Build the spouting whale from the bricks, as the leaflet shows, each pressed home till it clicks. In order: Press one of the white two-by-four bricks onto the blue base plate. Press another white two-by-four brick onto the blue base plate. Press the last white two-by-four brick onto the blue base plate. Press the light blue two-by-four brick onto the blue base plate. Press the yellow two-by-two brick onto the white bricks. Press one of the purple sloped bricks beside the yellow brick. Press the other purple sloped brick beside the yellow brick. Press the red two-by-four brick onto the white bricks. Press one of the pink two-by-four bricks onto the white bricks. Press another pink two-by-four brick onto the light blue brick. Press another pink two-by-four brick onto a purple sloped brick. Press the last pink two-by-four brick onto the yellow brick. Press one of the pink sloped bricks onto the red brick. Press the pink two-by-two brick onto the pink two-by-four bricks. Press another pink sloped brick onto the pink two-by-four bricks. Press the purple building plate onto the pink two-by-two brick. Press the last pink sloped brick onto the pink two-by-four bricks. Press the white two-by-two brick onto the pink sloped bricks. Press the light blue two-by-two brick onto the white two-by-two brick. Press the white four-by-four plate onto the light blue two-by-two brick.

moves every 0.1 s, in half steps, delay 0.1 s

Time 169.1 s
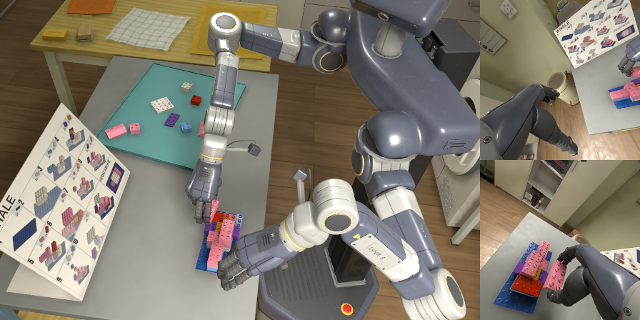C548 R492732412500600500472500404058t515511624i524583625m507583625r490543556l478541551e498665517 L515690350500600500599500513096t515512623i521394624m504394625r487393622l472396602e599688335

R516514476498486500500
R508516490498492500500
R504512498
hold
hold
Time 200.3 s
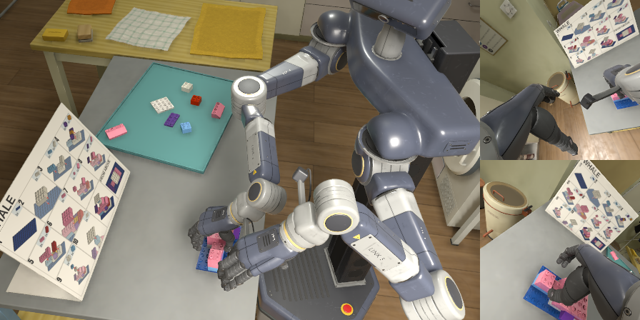C548 R493735390500600500401500512061t515509625i523585625m507585625r490540559l478540554e514678466 L516690350500600500599500513096t515512623i521394624m504394625r487393622l472396602e598688335

R436498590500484500500l501499504
R436502590500484500500l500500502
R438504590500484500500r500500502l500500501e465496604
R438504590500484500500e474496602
R436504590500484500500r500499501e482498602
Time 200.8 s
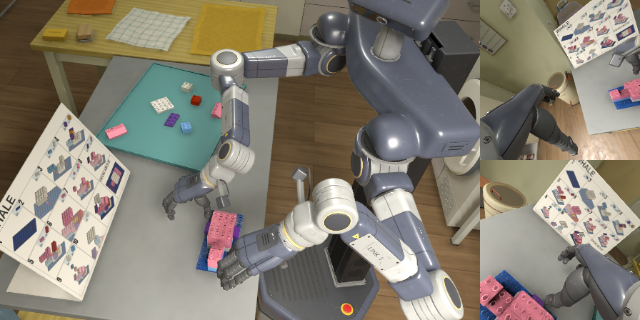C548 R476734414500600500400500497075t515502625i523592625m507591625r490541565l478540559e500677494 L515690350500600500599500513096t515512623i521394624m504394625r487393622l472396602e598688335

R436504590500484500500r500499501e492500600
R436504592500484500500e498502596
R436502590500484500500
R436504590500484500500
R436500590500484500500e516502582
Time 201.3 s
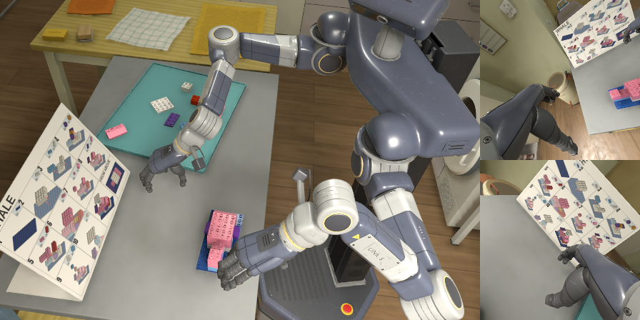C548 R458736439500600500402500481075t515502625i523592625m507591625r490540566l479540559e498677522 L515690350500600500599500513096t515512623i521394624m504394625r487393622l472396602e598689335

R436504592500484500500e518504570
R436504590500484502500e520504564
R436504590500484500500
R436504590500484500500
R436502590500484500500
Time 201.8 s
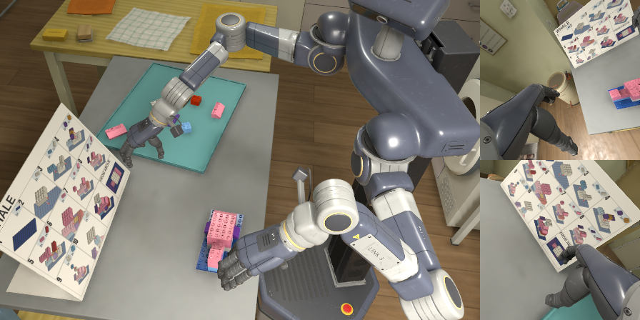C548 R440737463501600500406501466075t515502625i523592625m507591625r490540566l479540559e504679541 L516690350500600500599500513096t515512623i521394624m504394625r487393622l472396602e598689335

R438504590500484500500e514512526
R438504590500484502500
R438504590500484502500
R438504590500484500500
R440504584502484500500
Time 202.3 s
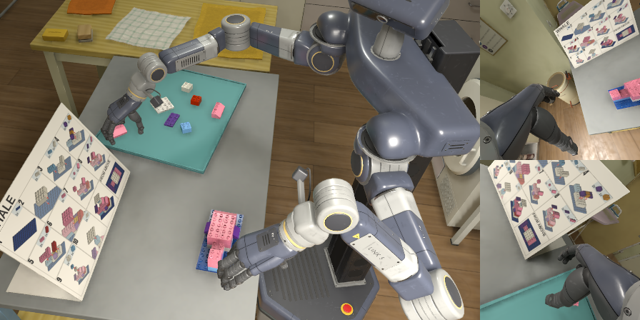C548 R422738488501600500412500453075t515502625i523592625m507591625r490540566l479540559e507684548 L515690350500600500599500513096t515512623i521394624m504394625r487393622l472396602e598688335

R450508570502486502500
R462512556500488502500
R478518536500492502500
R490522520502496502500
R498516508
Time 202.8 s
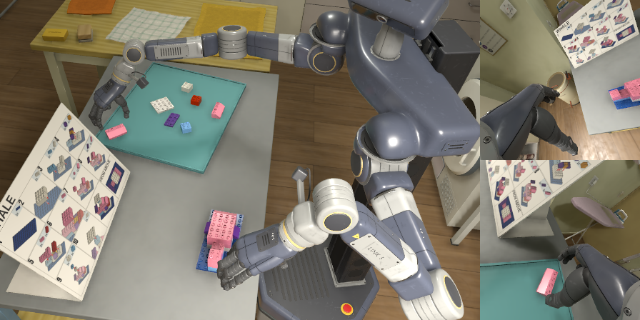C548 R409741505501600499418500443075t515502625i523592625m507591625r490540566l479540559e505688541 L515690350500600500599500513096t515512623i521394624m504394625r487393622l472396602e598688335

R502508502
R502502500
R502500502
hold
hold
R504514500
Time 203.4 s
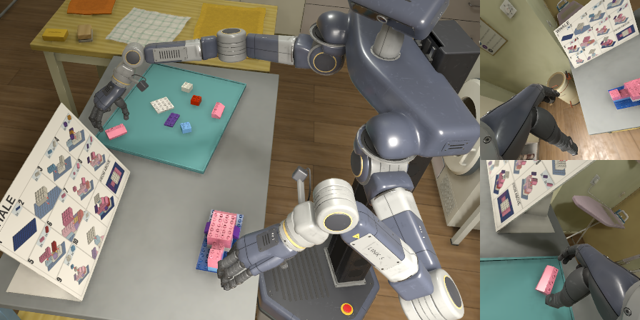C548 R409744507500600500418500442075t515502625i523592625m507591625r490540566l479540559e504689539 L515690350500600500599500513096t515512623i521394624m504394625r487393622l472396602e598688335

R504530502e498508490
R504538502
R504536502
R504524502
R504510502
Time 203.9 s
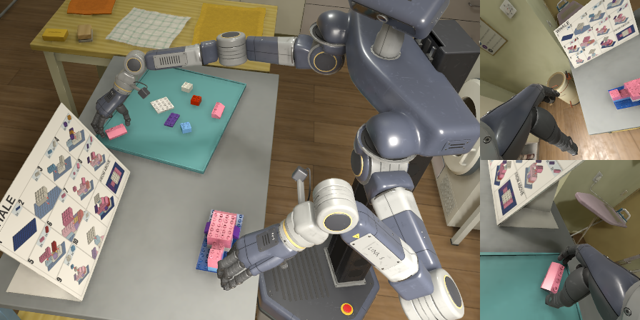C548 R409752507500600500418500442075t515502625i523592625m507591625r490540566l479540559e504692538 L515690350500600500599500513096t515512623i521394624m504394625r487393622l472396602e598688335

hold
hold
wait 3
R504498500
hold
hold
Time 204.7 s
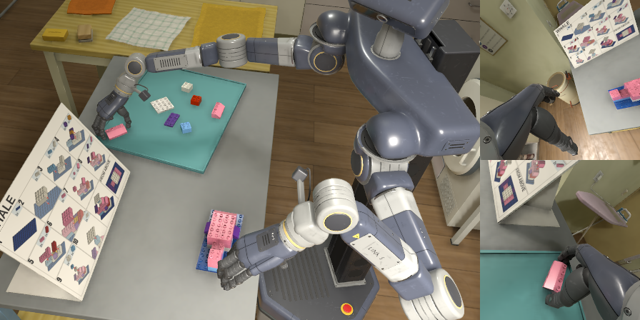C548 R409753506500600500418500442075t515502625i523592625m507591625r490540566l479540559e505692538 L515690350500600500599500513096t515512623i521394624m504394625r487393622l472396602e598688335

hold
Rt500504500i500494500m500495500
hold
Ri500494500m500495500
Rt500504500i500494500m500495500
Ri500494500m500495500
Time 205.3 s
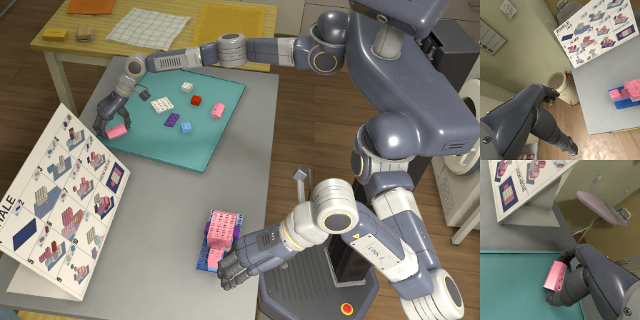C548 R409753506500600500418500442065t515505625i523585625m507586625r490540566l479540559e505692538 L515690350500600500599500513096t515512623i521394624m504394625r487393622l472396602e598688335

Rt500504500i500495500m500495500
Rt500499500i501500500m500495500
Rt500504500i500498500m500498500
Rt501516499i499493500m500495499r500500498l500500498
Rt501526497i499488499m499491498r500500497
R504490500t501527497i499487499m499489498l501500497
R504474500t502528496i499484498m499486497r500500497
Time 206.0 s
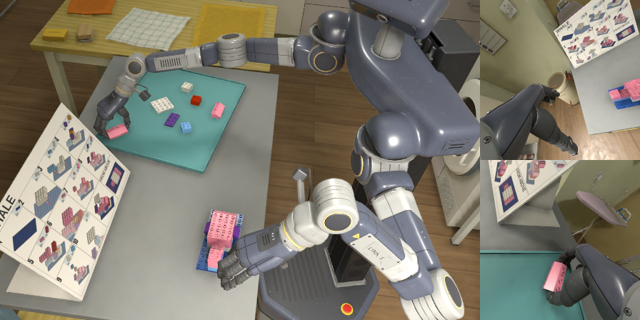C548 R409753506500600500418500442059t515508624i523581625m506582625r490540564l478540558e505692538 L515690350500600500599500513096t515512623i521394624m504394625r487393622l472396602e598688335

R506454496r500500497l501501498
R514438486498504500500m500486497r500500497l500500498
R530436468498510500500i499485498r500500497l500500498e510468540
R550444448500514500500
R564454434500516498500r500501497l500501498
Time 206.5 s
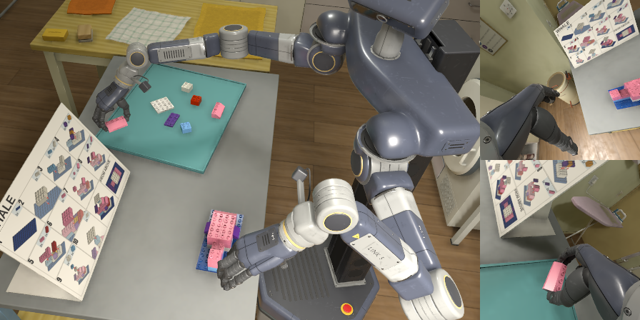C548 R412741503500600500416500445058t515508624i524581625m506581625r491540560l479540554e506687545 L515690350500600500599500513096t515512623i521394624m504394625r487393622l472396602e598688335

R568458428500518498500
R570460426500516498500e502458510
R570460426498516500500t501528496r499501499l500501498e498456502
R568460426498518500500e492462490
R568460426500518498500e488462478
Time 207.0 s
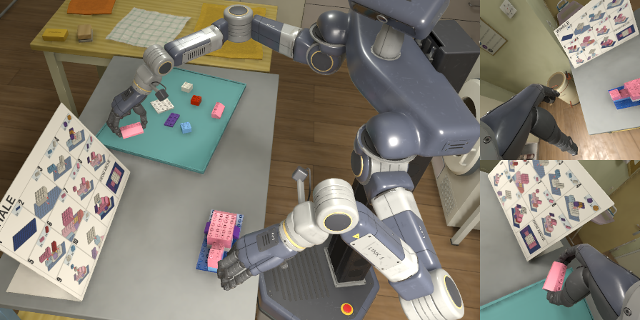C548 R428730485500600500410500457058t515508624i524581625m506581625r491541557l479541552e509676551 L515690350500600500599500513096t515512623i521394624m504394625r487393622l472396602e598688335

R568460424500516498500r500501499e484462468
R568466426498516498500e482466460
R568472424498516500500e482470456
R570480424500516500500e478478442
R572488424500518498500e478482434
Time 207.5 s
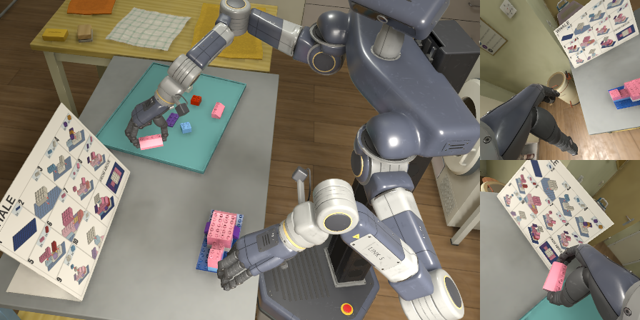C548 R449719462500600500403500474058t515508624i524581625m506581625r490542556l478542551e504666542 L515690350500600500599500513096t515512623i521394624m504394625r487393622l472396602e598688335

R572496422500518498500e480484428
R572506422500516500500e482492420
R570514424500516500500e484504412
R570520426500516498500e488512410
R570524426498516500500e494514406
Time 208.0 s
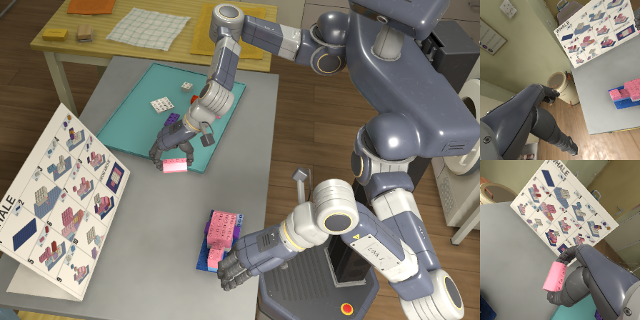C548 R468720439500600500401500490058t515508624i524581625m506581625r490542556l478542551e499663521 L515690350500600500599500513096t515512623i521394624m504394625r487393622l472396602e598688335

R570526426498516500500e502512402
R570524424500516500500e510514398
R570524426500516500500e517518396
R568524428500516500500e526520398
R562524434500516500500e530524410
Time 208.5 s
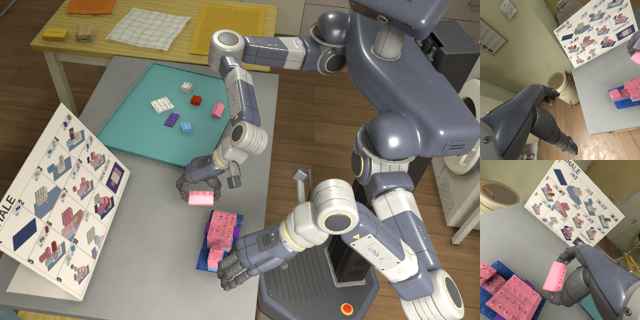C548 R487727418500600500400500505058t515508624i524581625m506581625r490542556l478542551e500667494 L515690350500600500599500513096t515512623i521394624m504394625r487393622l472396602e598688335

R552524446500512500500e532518422
R538524462498510500500e526520444
R522524480498506500500e516520468
R510520492e508516484
R504512498500500500500e504508494
